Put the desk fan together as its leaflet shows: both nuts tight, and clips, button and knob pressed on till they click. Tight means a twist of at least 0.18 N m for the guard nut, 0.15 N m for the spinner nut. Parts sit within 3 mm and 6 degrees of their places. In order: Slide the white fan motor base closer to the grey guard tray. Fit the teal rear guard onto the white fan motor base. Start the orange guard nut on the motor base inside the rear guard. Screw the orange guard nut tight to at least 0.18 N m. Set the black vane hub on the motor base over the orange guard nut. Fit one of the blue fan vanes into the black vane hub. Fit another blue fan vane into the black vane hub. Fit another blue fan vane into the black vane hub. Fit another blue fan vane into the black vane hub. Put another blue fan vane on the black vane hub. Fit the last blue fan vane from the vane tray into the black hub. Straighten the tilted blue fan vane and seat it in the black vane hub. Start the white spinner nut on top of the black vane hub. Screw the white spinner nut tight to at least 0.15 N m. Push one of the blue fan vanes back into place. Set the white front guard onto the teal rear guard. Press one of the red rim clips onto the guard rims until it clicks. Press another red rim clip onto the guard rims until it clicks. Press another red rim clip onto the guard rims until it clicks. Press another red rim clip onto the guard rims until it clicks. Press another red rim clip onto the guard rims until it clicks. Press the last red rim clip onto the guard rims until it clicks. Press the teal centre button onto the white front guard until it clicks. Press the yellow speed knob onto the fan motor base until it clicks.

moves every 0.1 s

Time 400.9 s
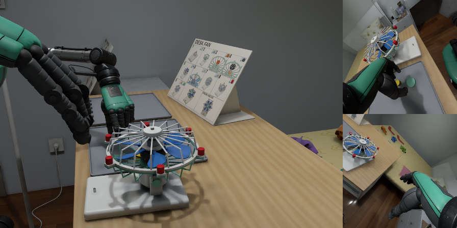C519 R463528318500600500591500540096t515488623i521606624m504606625r487607622l472604602e395526252 L460587451500600499451501587032t515485624i515421626m507457574r490460566l479460559e375538507

hold
L500509500
L499519499
L499527498
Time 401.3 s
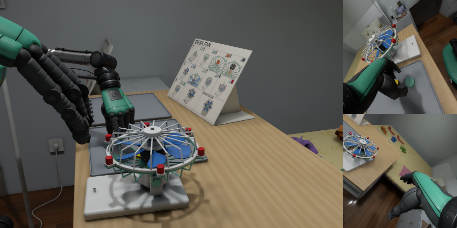C519 R463528318500600500591500540096t515488623i521606624m504606625r487607622l472604602e395526252 L460591450499600499451501587032t515485624i515421626m507457574r490460566l479460559e375538507

L499527498
L499523499500499499500
L500518500
L500515500
